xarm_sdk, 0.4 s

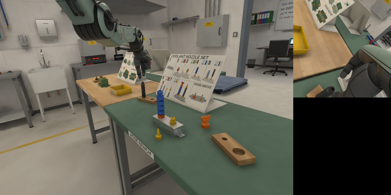R 703 445 1009, 2 1 -100, 87 50 3, 23, tips 20 27 149, 20 85 150, 8 52 89, -13 49 80. Camera 92 -330 1200, 60 73 -33, 75 -65 -8
arm.set_servo_cartesian([703.1, 445.3, 1009.2, 178.5, -0.1, 120.1])
arm.set_gripper_position(170)
arm.move_thumb(19.6, 26.8, 149.1)
arm.move_index(19.7, 85.4, 150.4)
arm.move_middle(7.9, 52.4, 89.4)
arm.move_ring(-13.4, 48.6, 79.5)

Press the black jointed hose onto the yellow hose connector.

arm.set_servo_cartesian([704.6, 444.9, 985.8, 178.1, 0.2, 120.0])
arm.set_gripper_position(168)
arm.move_thumb(19.7, 26.7, 149.1)
arm.move_index(19.7, 84.9, 150.3)
arm.move_middle(7.8, 52.6, 89.7)
arm.move_ring(-13.3, 48.6, 79.1)
